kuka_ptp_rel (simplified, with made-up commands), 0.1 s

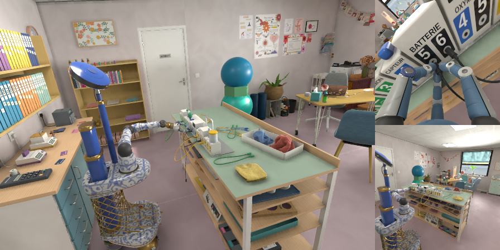R joints -92 85 -91 98 -103 -22 -18, 639 300 902, 92 -15 -36, -39 -38 -84, 8, tips 0 -12 145, 11 6 146, -10 5 146. Torso joints 393. Base. Camera 257 -1490 1660, 20 91 -36, 97 -24 -8

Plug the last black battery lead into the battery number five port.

PTP_REL {A1 0.63, A2 -0.98, A3 -0.30, A4 -1.00, A5 -1.19, A6 -2.20, A7 -0.18}
GRIP(21.4)
SET_thumb({thumb_x 0.0, thumb_y -1.7, thumb_z 1.1})
SET_index({index_x 1.3, index_y 0.7, index_z 1.9})
SET_middle({middle_x -1.0, middle_y 0.7, middle_z 1.5})
